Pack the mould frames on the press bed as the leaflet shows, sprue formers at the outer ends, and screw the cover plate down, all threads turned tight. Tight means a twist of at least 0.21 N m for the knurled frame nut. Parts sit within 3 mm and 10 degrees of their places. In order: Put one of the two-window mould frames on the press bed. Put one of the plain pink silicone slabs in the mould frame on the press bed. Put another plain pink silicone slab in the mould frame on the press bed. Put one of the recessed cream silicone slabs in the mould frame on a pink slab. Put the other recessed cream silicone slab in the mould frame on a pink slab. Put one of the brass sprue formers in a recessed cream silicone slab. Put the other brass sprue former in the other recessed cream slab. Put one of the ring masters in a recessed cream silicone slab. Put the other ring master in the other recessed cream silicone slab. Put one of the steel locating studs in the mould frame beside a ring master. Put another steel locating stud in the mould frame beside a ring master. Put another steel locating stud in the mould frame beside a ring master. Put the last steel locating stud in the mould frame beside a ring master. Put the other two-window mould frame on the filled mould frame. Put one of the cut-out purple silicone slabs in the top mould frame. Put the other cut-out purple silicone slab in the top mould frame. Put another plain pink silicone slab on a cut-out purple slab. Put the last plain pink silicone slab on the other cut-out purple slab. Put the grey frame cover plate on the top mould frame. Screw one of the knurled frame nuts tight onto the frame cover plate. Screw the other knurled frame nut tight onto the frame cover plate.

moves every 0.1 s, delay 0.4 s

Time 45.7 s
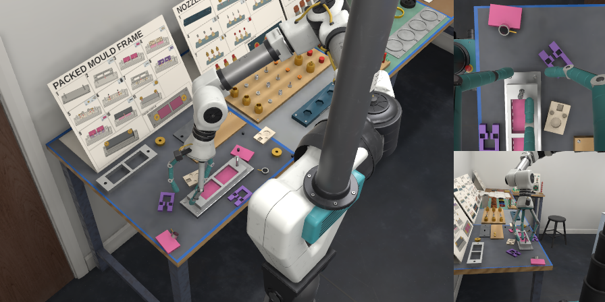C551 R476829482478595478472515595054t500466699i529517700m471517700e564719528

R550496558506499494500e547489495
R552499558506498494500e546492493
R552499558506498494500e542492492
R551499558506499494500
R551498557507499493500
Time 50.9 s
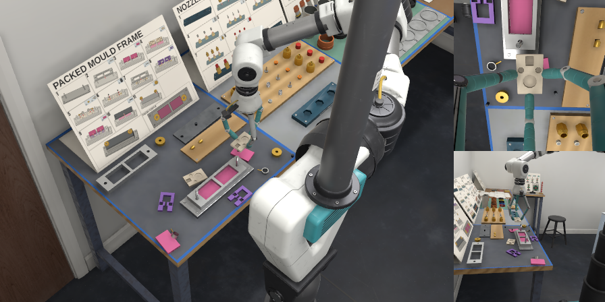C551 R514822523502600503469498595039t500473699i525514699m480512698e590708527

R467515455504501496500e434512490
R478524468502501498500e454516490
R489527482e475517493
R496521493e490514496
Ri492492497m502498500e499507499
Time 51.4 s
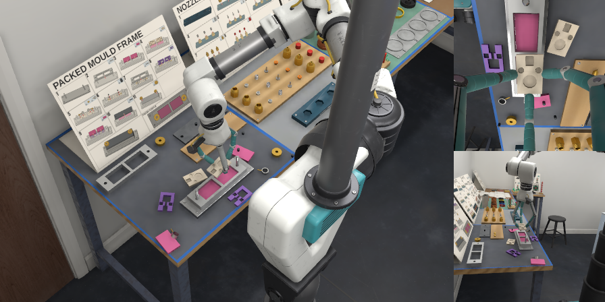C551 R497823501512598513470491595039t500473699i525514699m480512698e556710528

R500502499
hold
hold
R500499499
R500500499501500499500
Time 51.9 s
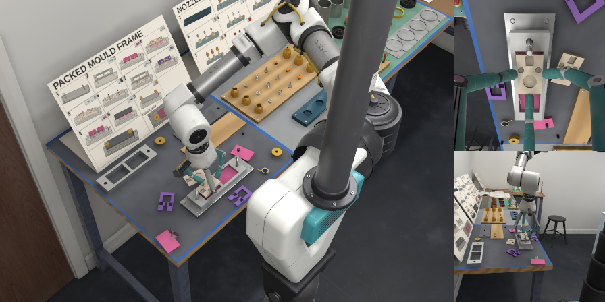C551 R491832493515598515471490595039t500473699i525514699m479512698e543715525

R500502498
R500503498
R500504498
R500503498
R499502497
hold
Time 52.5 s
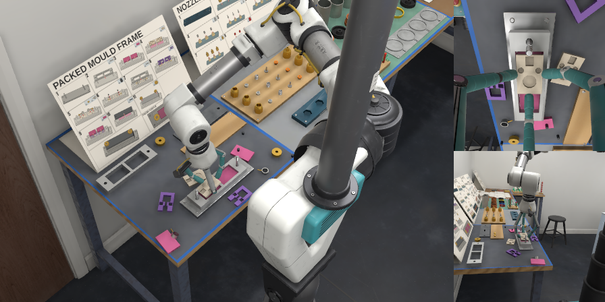C551 R491832493515598515471490595039t500473699i524514699m479512699e542715525

hold
hold
Rt500505499i495494499m502499500
Rt500502500i498498500m501500500
Rt500499500i501500500m499500500
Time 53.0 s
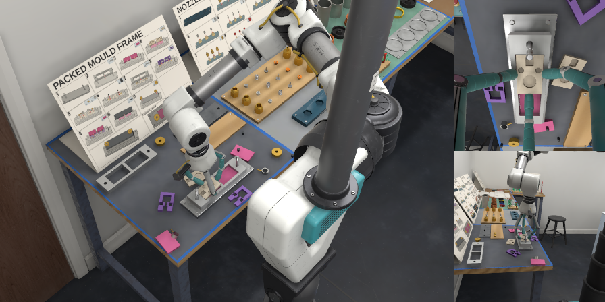C551 R491834493515598515471489595039t500473699i524514699m479512699e542717524

Rt500499500i501500500m499500500
Rt500498500i502501500m498501500
Rt500498500i502501500m498501500
Rt500495500i505502500m495503500
Rt500495500i505502500m495503500
Rt500495500i505502500m496503500
Rt500498500i504502501
Rt500501500i504502501
R500498499i504502501
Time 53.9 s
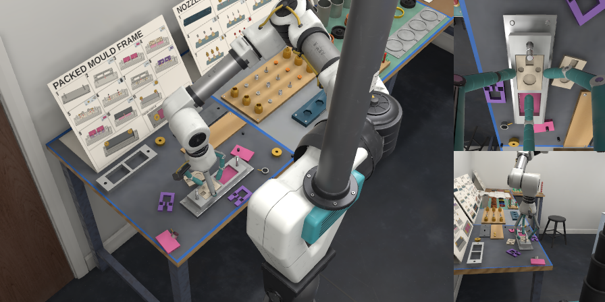C551 R491834492515598515471490595047t500469699i527516699m475514699e542716524

R500496499
R500492499
R500489498i497498500
R500490498i496498500
hold
hold
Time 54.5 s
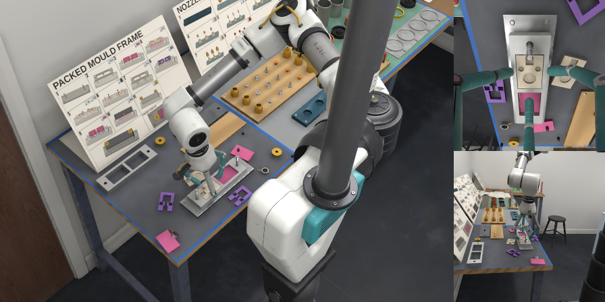C551 R491834493515598515471489595056t500467700i533519700m471516699e542716525

hold
R496499507496507504500
R493499516491514510500
R490499527486523517500
R490500532484528522500
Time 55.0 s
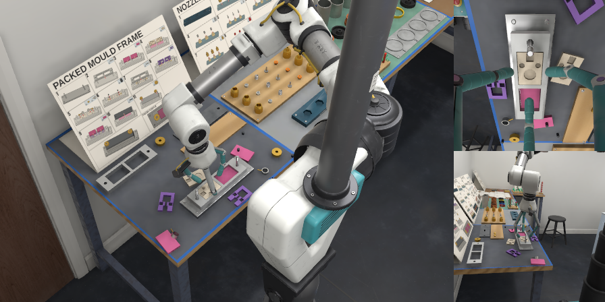C551 R491831492515598515471490595054t500467700i529517700m471516699e542715525

R488502534485530526500
R488505531487529526500
R488510523492523522500
R490512514495516515500
R492510505498509509500
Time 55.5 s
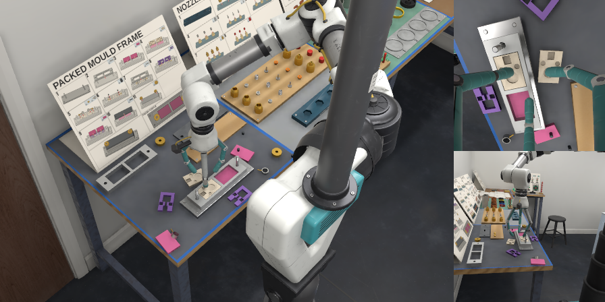C551 R487831499501600500494500600054t500467700i529517700m471516699e559717528

hold
hold
hold
hold
R501503498
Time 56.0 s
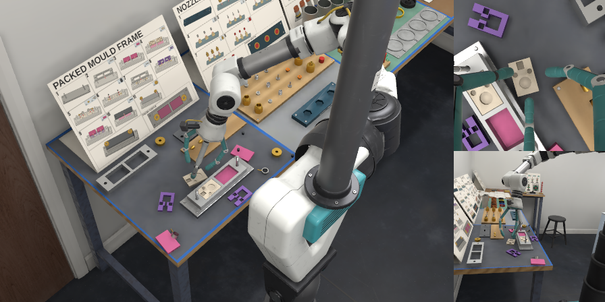C551 R480835508472596492523515596054t500467700i529517700m471516699e577722527

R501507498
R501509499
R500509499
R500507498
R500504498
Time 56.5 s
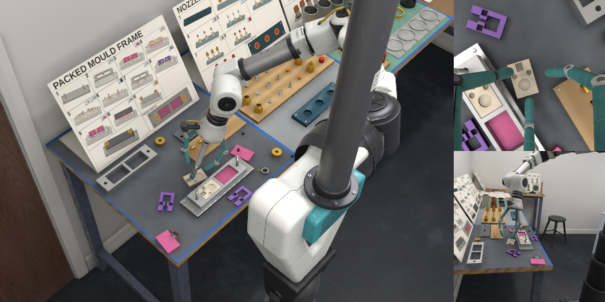C551 R480836508470595492524516596054t500467700i529517700m471516699e578723527

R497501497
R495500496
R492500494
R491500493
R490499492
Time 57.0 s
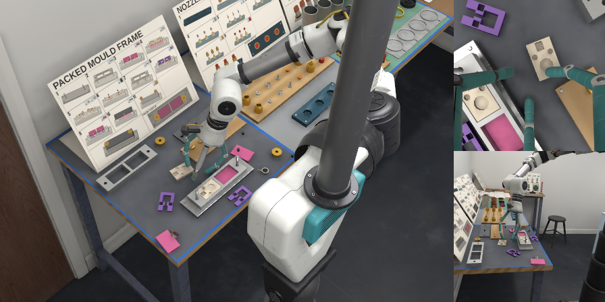C551 R480839508470595492524516596054t500467700i529517700m471516699e577725527

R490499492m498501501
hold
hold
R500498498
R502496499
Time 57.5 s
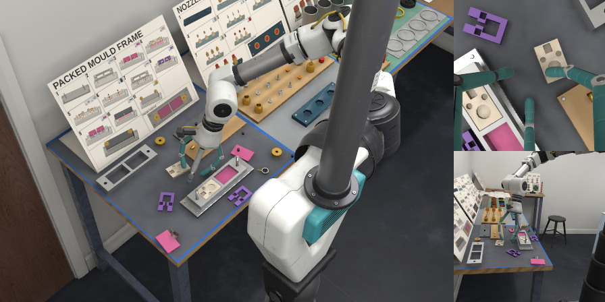C551 R477840506470595492524516596053t500467700i529517700m472516699e574725527

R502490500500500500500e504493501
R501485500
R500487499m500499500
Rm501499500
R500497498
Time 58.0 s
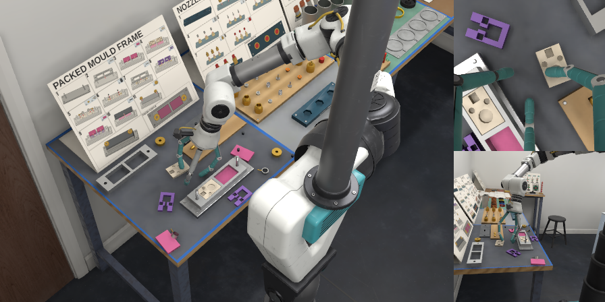C551 R476839506470595492524516596055t500467700i529517700m470517700e572725527

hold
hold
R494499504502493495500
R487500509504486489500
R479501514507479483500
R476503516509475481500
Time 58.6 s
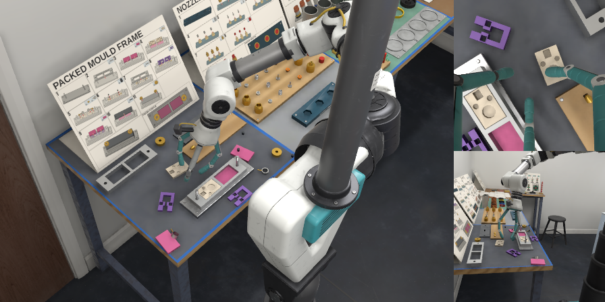C551 R476836506470595492524516596054t500467700i529517700m471516700e573723527

R477501514509477483500
R482501511508482487500
R490499506505489492500
R496499503
hold
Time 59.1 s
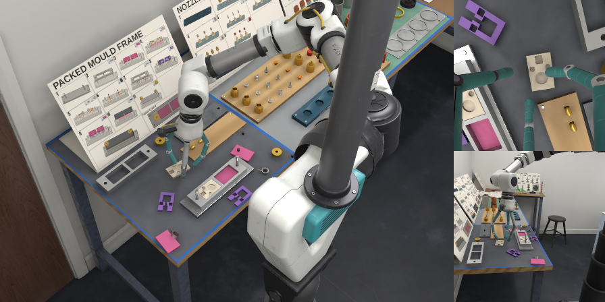C551 R470837511490599495501505600054t500467700i529517700m471516700e557722527

R501499499501500500500
hold
hold
R500503499
R500508499
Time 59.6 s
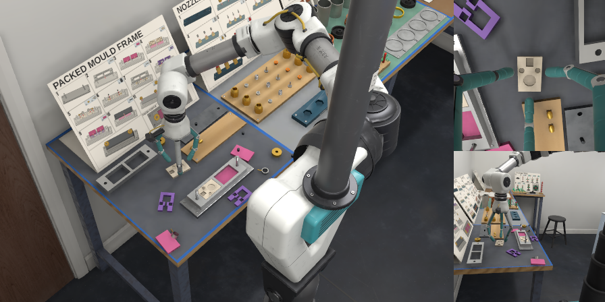C551 R467837514500600499488501599054t500467700i529517700m471516700e545722525

R500511499
R500511499
R500509499
R501507498
hold
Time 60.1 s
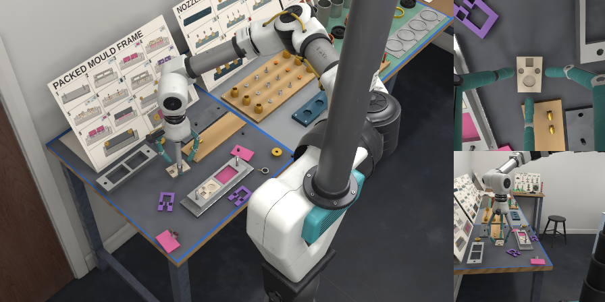C551 R467839514500600500489500599054t500467700i529517700m471516700e545723524

hold
Rt500503500i498498500m503499500
Rt500508500i493495500m508496500
Rt500512500i490494500m511494500
Rt500512500i490494500m511494500
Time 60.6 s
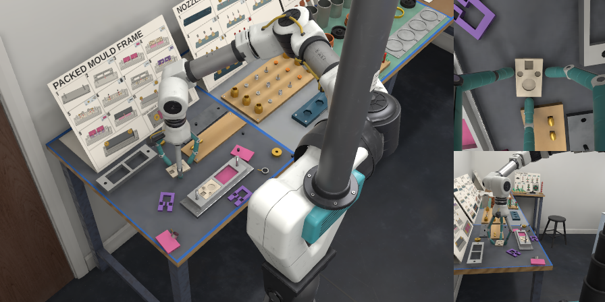C551 R467842514500600500489500599054t500467700i529517700m471516700e544725524

Rt500502499i496498499m504498499
Rt500505498i491494497m509495497
Rt500505497
R501500498
R501498499m506497498
R501496499
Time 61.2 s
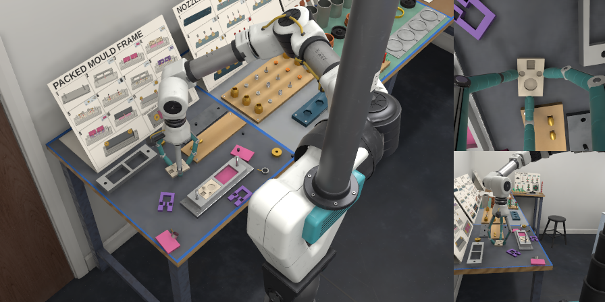C551 R467842514500600500489500599044t500474700i526516700m475515701e544724524

R501493498500502500500
R504488497501511500500
R508486495501521499500
R513487494501533498500i492493498
R515489493501542497500e506492503
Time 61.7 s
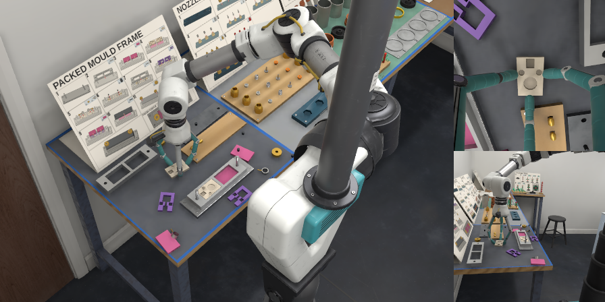C551 R467842514500600500489500599041t500474699i525515699m477514699e544725524

R516490493501547496500
R516491493500549496500
R517493492500549496500
R517493493499550496500m505496499
R518494493499550496500
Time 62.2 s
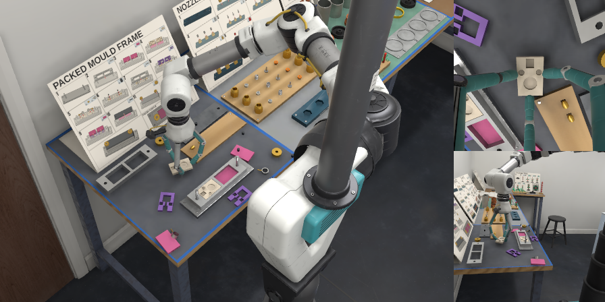C551 R471837513502600501523499597041t500474699i525514699m477514699e547722525

R518493493499550497500
R518494492498549497500e522497504
R518494493498549497500
R518494493497549498500
R519495493497549498500
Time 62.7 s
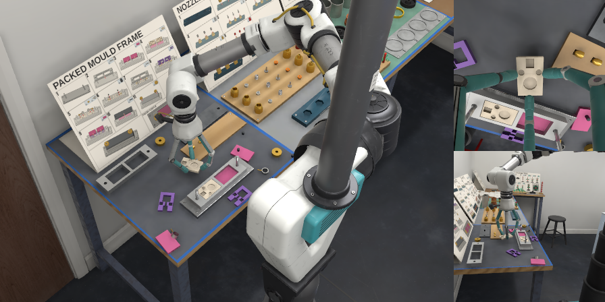C551 R479834510507600497582496557041t500474699i525514699m477513699e551720526

R520495493497550499500
R520495492496550499500
R520495493496550500500
R520495492496549500500i492493497m504497499e539497499
R520496492497548501500e539495498
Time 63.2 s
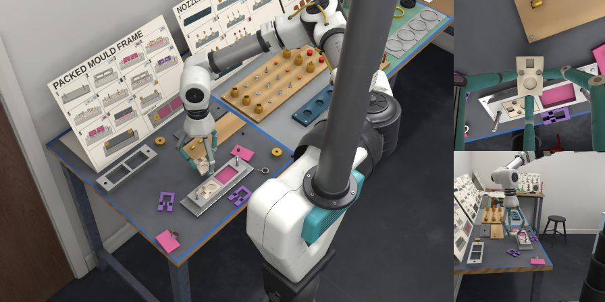C551 R486832507505599488599494487041t500474699i525514699m477513699e561720528

R520497491497547501500
R518500492498539501500
R515503493498529501500
R509503495499516500500
hold
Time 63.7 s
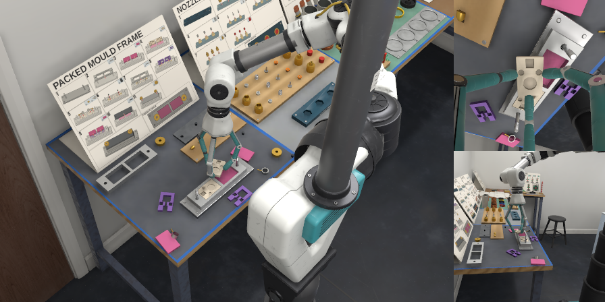C551 R495831504494598483564491424041t500473699i525514699m477513699e577719528

R501500498500502500500
hold
hold
R501499499
R501499500
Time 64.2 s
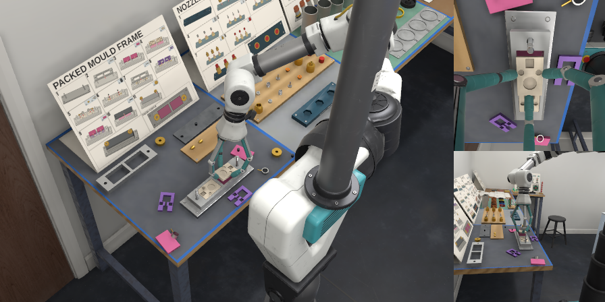C551 R500832502486598485529490405041t500473699i525514699m477513699e587719526

R501500501500501500500
R501500501i493492498m504498499
R501502500
R501503500
R501504499
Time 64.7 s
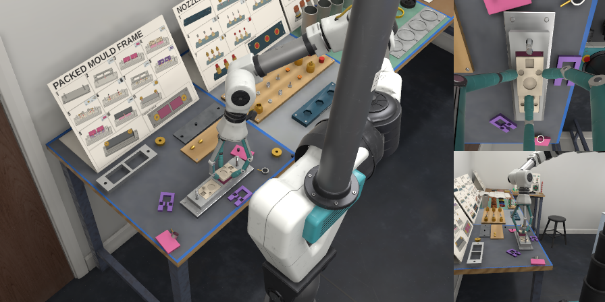C551 R500832502486598485529490405041t500473699i525514699m477513699e587719526

R501503499
R501502500
hold
hold
hold
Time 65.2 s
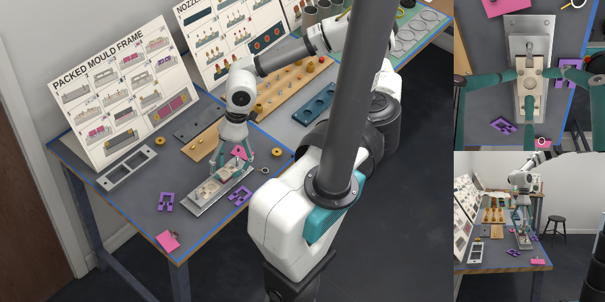C551 R500833503486598485528489405042t500473699i525513699m477513699e587719526

hold
R501499499
hold
R501500499
R501500499
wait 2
Rt500503499i497496499m502499499
Rt500499500i500500501m501500500
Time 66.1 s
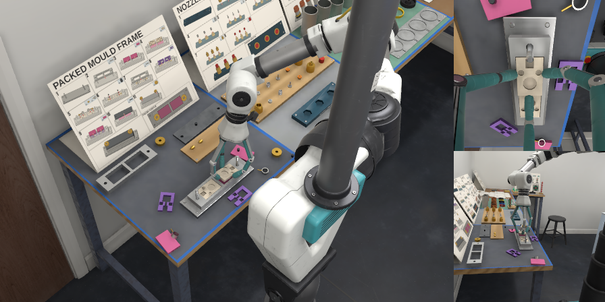C551 R501834503486598485528490405042t500473699i525514699m477513699e588720526

Ri501500500m499500500
Rt500499500i502501500m499501500
Rt500498500i503501500m498501500
Rt500497500i503501500m498501500
Rt500496500i504501500m498501500
Ri504501500
Ri504501501
Rt500498501
R500498499t500498501i504501501
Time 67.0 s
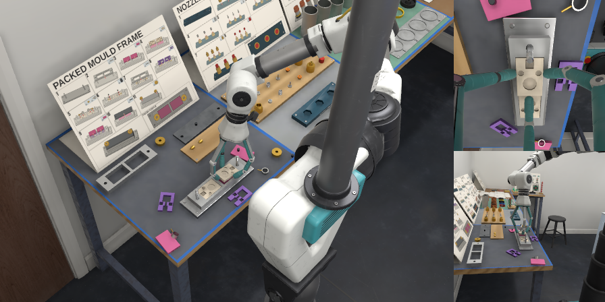C551 R501834503486598485528490405047t500471699i526515699m474515699e588720526

R500497499
R500494499t500498500
R499490498t500499500
R499489498i498500500m499501500
hold
hold
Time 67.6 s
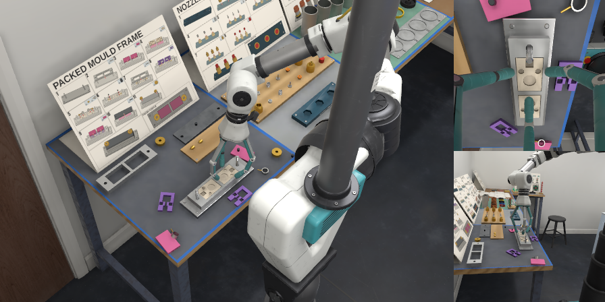C551 R501834504486598485528490405052t500468699i530516699m473515699e588720526

Ri499500500
R500498499
hold
hold
hold
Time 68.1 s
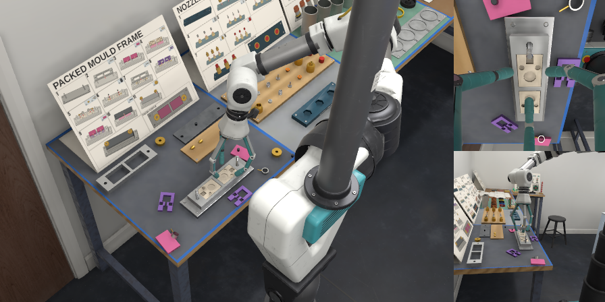C551 R501831504486598485528490405053t500467699i530517699m472516699e589719526

R500498498
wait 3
R498488501501494500500
R495479504502487499500
R489474509503474499500
R485477513503462498500e476491505
R481482518504453498500e468491506
R478487521505450498500
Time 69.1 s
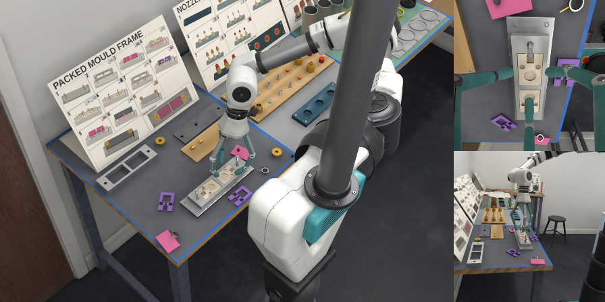C551 R501829504486598485532490406053t500467699i529517699m472516699e589718526

R478492522505449499500
R478494522505449500500
R478496522506449501500
R478498522506449501500
R478498522506449502500
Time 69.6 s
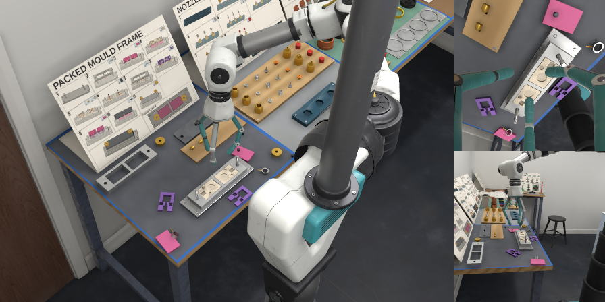C551 R494821511497599486579493439053t500467699i529517699m472516699e579714528

R479498522505449503500e479499499
R480498523504449504500e484499499
R481498522503451504500e487499499
R482499520503457504500e491502499
R484499518502466503500e492502499
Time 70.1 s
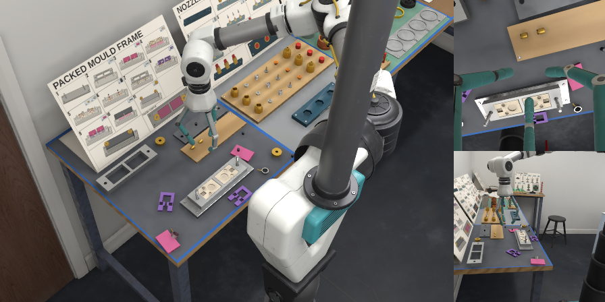C551 R485821522504600494599496511053t500467699i529517699m472516699e565714529

R490499511501479502500
R495499505
hold
hold
hold
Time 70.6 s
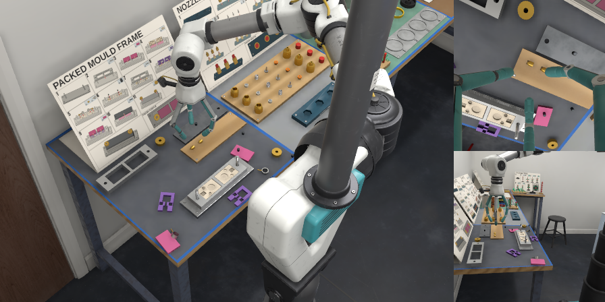C551 R477820532501600500573499568053t500467699i529517699m472516699e559714528

Rt500497501i502501501m497502501
Rt500482504i515509504m484510504
Rt500462504i535520504m465521504
Rt500448500i545526500m455526500
Rt500459496i536521496m463521496
Rt500478496
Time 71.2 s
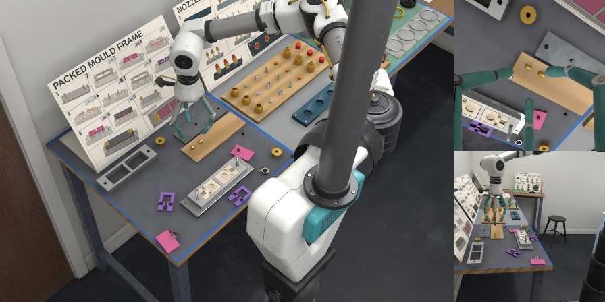C551 R476821533500600500570500572058t500464700i531518700m470517700e558714528

hold
Ri502501499
hold
Rt500498498i500500499m499500499
Rt500503500i492495503m508495503
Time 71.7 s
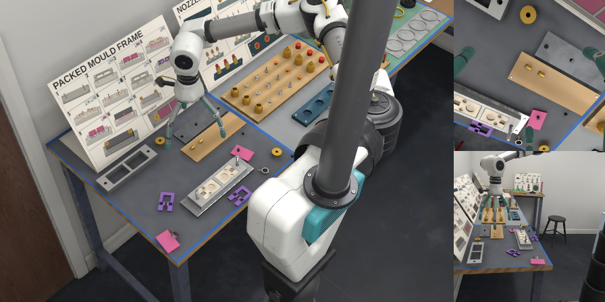C551 R476821533500600500570500572175t500404700i582547700m417548700e558714528

Rt500504501i492495503
Rt500507502i491495503m509495503
Rt500505501i491495502m509495502
Rt500504500i491495502m509495502
Rt500504500i491495502m509495502
Rt500505501i491495502m509495502
Rt500506501i491495502m509495502
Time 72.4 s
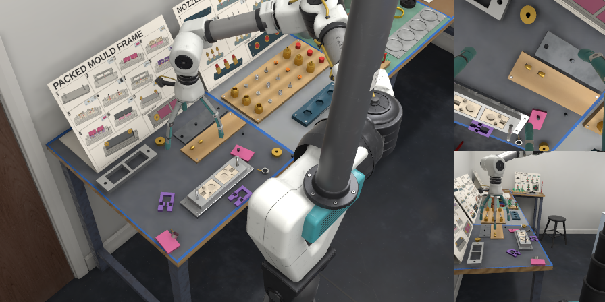C551 R476821533500600500570500571164t500408700i575543702m425543703e558714528

Rt500505501i491495502m509495502
Rt500504500i491495501m509495501
Rt500504500i491495501m509495501
Rt500503500i491495501m509495501
Rt500504500i491495500m509495500
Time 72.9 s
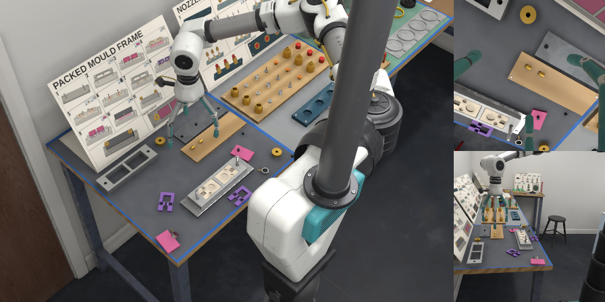C551 R476821533500600500570500571136t500416701i560535706m439535706e558714528

R500500498t500499498i522513492m477513492
R500502498t500503498i520512492m479512492
R500505498501500500500t500507499i511506494m488507494
R500506498t500511500i495497498m504498498
R500508498t500511500i491494500m509495500
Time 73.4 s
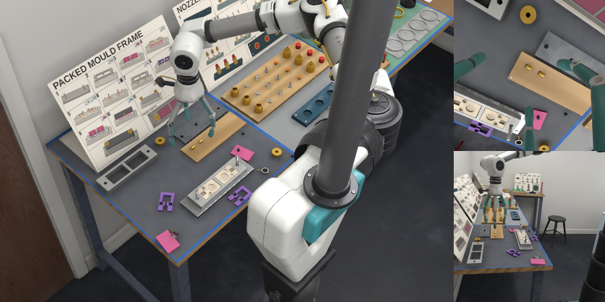C551 R476821533500600500570500571113t500422702i548528707m452528708e558714528

R500509498t500511500i490494500m509495500
R500510499501500499500t500511500i490494500m509495500
R500510499t500511500i490494500m509495500
R499511499t500511500i490494500m509495500
R499512498501500499500t500511500i490494500m510494500
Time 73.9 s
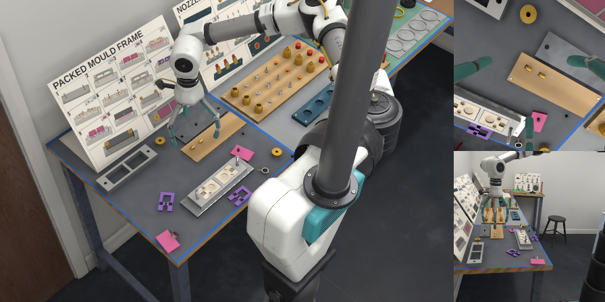C551 R476823533500600501570499572122t500434700i558534700m440535700e558715528

R500514498502500499500t500512492i490494494m510494499
R500515498t500512481i489494484m510494496
R500515498t500512471i490494474m510494484
R500514498501500499500t500511477i490495475m510494474
R500513498t500511488i492495485m510495474
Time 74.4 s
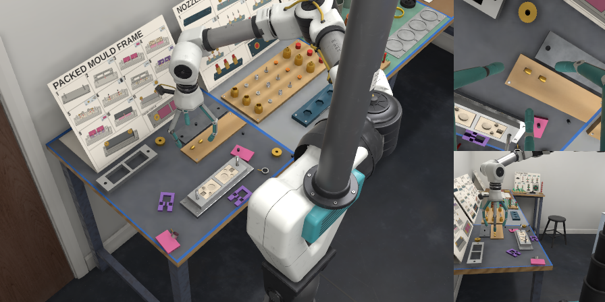C551 R476828533502600502570498571086t500452700i542524700m455526700e556717527

R500512498501500499500t500510498i492495495m509495485
R500511499501500499500t500505500i495497499m509495494
R500510499t500505500i495498500m505497499
R500509498501500499500i496498500m505497500
R500509498t500501499i499499499m501499499
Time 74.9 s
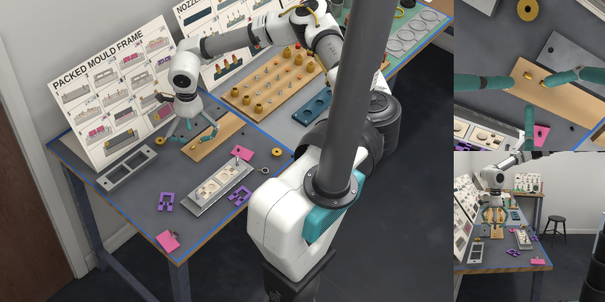C551 R476834533503600503570496571046t500472668i525514670m472516677e553721526

R500508498t500504498i496497498m505497498
R500507498501500500500t500501500i499500500m501499500
R500505499t500503499i496498499m504498499
R500504499t500499501i501501501m500500501
R500502499
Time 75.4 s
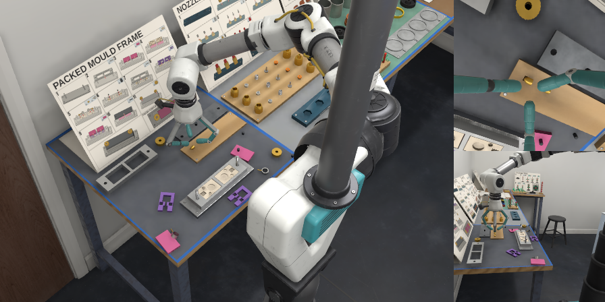C551 R476839533504600504570494571025t500482668i516509668m483510668e550723526

hold
hold
R500499498
hold
hold
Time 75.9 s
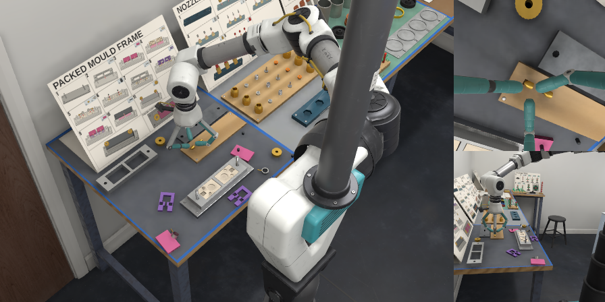C551 R476843533505600505570493571019t500484667i514508667m486508667e550725525

R500503499
R501507499
R501510499
R501510499
R500509499
R500506499
R500503499
